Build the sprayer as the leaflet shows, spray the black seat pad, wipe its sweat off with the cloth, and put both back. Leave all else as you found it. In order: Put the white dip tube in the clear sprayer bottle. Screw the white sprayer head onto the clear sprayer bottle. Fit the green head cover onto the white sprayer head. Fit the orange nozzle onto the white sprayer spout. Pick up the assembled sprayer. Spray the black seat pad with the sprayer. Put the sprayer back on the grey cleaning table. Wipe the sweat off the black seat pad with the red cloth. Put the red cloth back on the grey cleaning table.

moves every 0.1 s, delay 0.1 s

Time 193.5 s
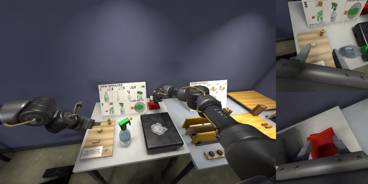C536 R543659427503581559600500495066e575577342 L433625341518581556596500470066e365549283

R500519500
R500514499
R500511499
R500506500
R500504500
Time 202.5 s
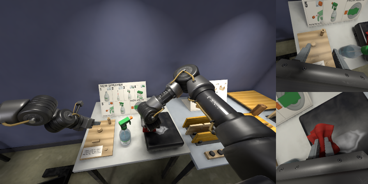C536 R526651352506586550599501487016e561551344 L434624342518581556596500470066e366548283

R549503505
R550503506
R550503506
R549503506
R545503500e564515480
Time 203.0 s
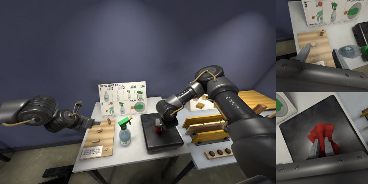C536 R549651355506586550599501487016e592552340 L433624342518581556596500470066e366548283

R538503493e553517480
R523503483e524511490
R505503476e490503504
R484503478e454495517
R468503484e432495523
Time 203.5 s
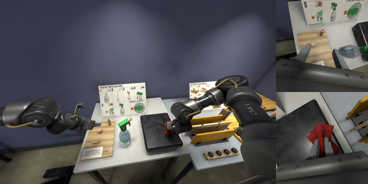C536 R560654349506586550599501487016e602559336 L433627342517581556596500470066e365550283

R458502489e418491521
R454502491e418487513
R453503493e423489506
R454503493e427488499
R454502493e436491495
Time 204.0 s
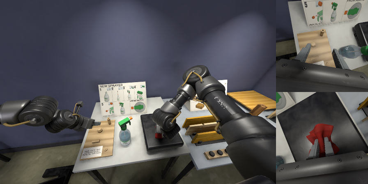C536 R538652343507586550599500487016e557550344 L433625342518581556596500470066e366548283

R458503493e450496493
R467503495e466501494
R478502497e480500496
R489503498e490502498
R496503499e496502499
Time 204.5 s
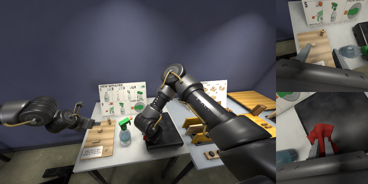C536 R522652341507586550599500487016e541549341 L433625342518581556596500470066e366549283

Re500501500
hold
R500502500
R500497500
R501490502
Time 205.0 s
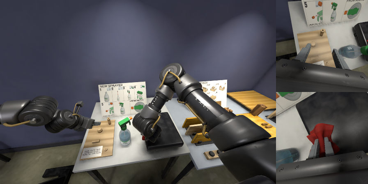C536 R521652341507586550599500487016e540549341 L433624342518581556596500470066e366548283

R503483508
R506478516
R511478527
R515482537
R517488547500500500500e551490502
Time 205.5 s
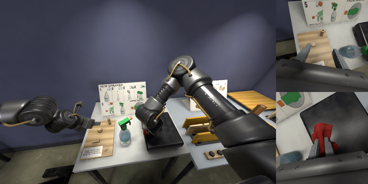C536 R524642349507587550599500487016e556539342 L433624342518581556596500470066e366548283

R517493552501499500500
R516497555503499500500e549512501
R515500554503498500500e543520500
R515501556504498500500e538524499
R514502556504498500500
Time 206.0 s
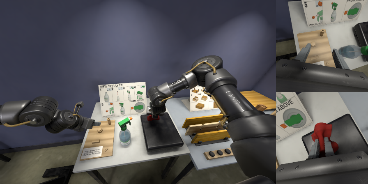C536 R533640376506585552599500489016e579544342 L433625341518581556596500470066e365549283

R514503556504498500500
R512503556505497500500
R511506554505497500500
R510510553504498500500
R509518549503498500500
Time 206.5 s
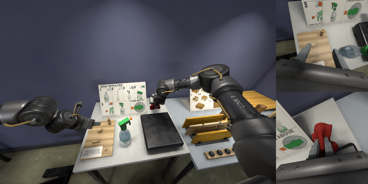C536 R540642405504582558600500494016e584552342 L433625341518581556596500470066e366549283

R507524546e487531504
R505528539
R504528531
R501522521
R500514514
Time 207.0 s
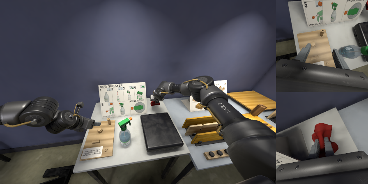C536 R544654425503581559600500495016e576565343 L433626341517581556596500471066e365549283

R499507506
hold
hold
hold
R500500500500499500500
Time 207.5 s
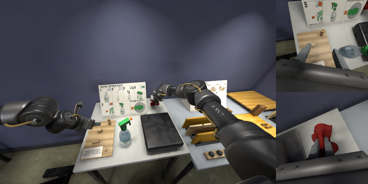C536 R544658429503580560600500495016e573570343 L433625341518581556596500470066e365549283

R499502500
R499507500
R499514499
R499520499
R499522499
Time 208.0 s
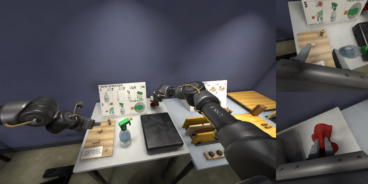C536 R544662429502580559600500496016e571574343 L433625341518581556596500470066e365549283

R499519500
R499514500
R500509500
R500505500500500500522
hold
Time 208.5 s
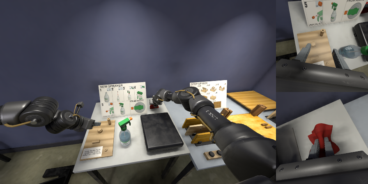C536 R544669429502580560600500496016e568579342 L433625342518581556596500470066e365549283

hold
hold
hold
hold
R500500500500500500528
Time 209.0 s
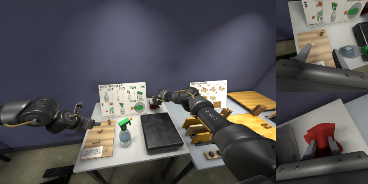C536 R543670429502580560600500496038e568579342 L433625342518581556596500470066e365549283

hold
hold
hold
hold
hold
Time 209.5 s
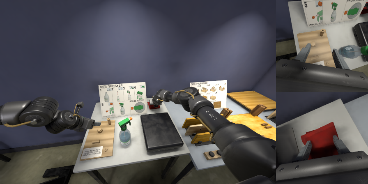C536 R543670429502580560600500496066e568579342 L433625342518581556596500470066e365549283

R500496500
R500490500
R501481499
R501473497
R503466492
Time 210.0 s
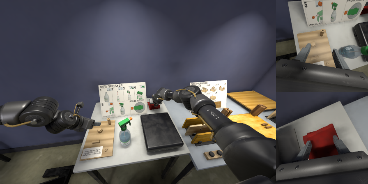C536 R544664428502580560600500496066e572573343 L433626341518581556596500470066e365549283

R505463485499499500500
R508462475498499500500
R510464467497499500500e534464495
R512464461497499500500e535463491
R513466459497499500500
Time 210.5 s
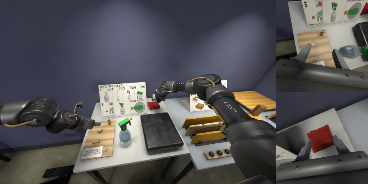C536 R547645417501582558600500497066e588555340 L433625341518581556596500470066e365549283

R512470462497499500500
R510474467497499500500
R507482476
R504488484
R502495493
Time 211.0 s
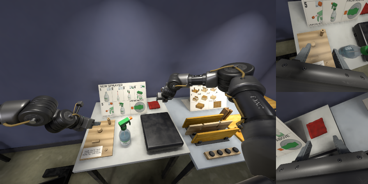C536 R552631400500583555600500499066e600545336 L433624342518581556596500470066e365548283

hold
hold
hold
hold
hold
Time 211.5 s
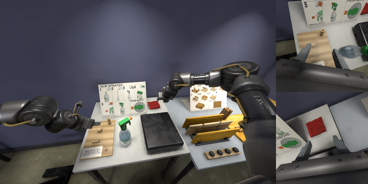C536 R552630399501584555600500499066e601545335 L433624341518581556596500470066e365548283

hold
hold
hold
hold
hold
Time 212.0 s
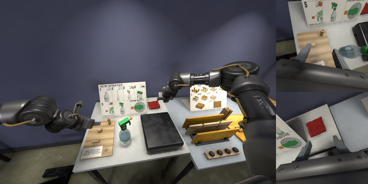C536 R552630399501584555600500499066e601545335 L433624341518581556596500470066e365548283

hold
hold
hold
hold
hold
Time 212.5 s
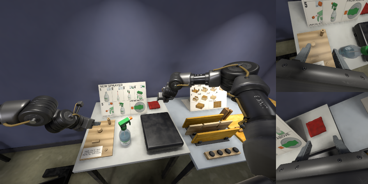C536 R552630399501584555600500499066e601545335 L433624341518581556596500470066e365548283

hold
hold
hold
hold
hold
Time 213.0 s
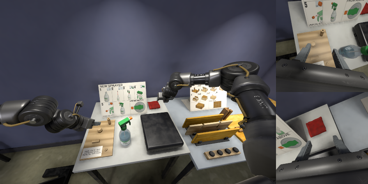C536 R552630399501584555600500499066e601545335 L433624341518581556596500470066e365548283

hold
hold
hold
hold
hold
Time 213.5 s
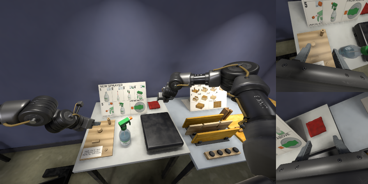C536 R552630399501584555600500499066e601545335 L433624341518581556596500470066e365548283

hold
hold
hold
hold
hold
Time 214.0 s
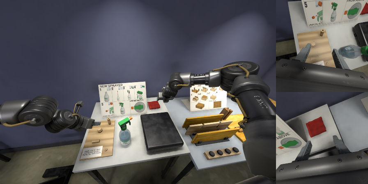C536 R552630399501584555600500499066e601545335 L433624341518581556596500470066e365548283

hold
hold
hold
hold
hold
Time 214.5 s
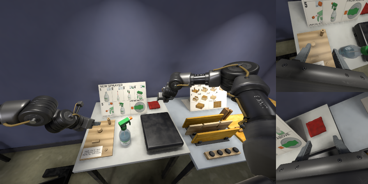C536 R552630399501584555600500499066e601545335 L433624341518581556596500470066e365548283

hold
hold
hold
hold
hold
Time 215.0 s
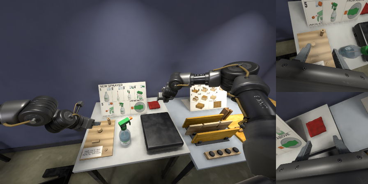C536 R552630399501584555600500499066e601545335 L433624341518581556596500470066e365548283

hold
hold
hold
hold
hold
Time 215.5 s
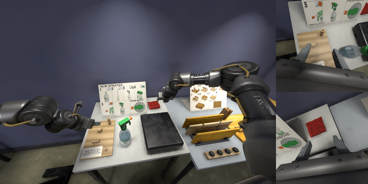C536 R552630399501584555600500499066e601545335 L433624341518581556596500470066e365548283

done
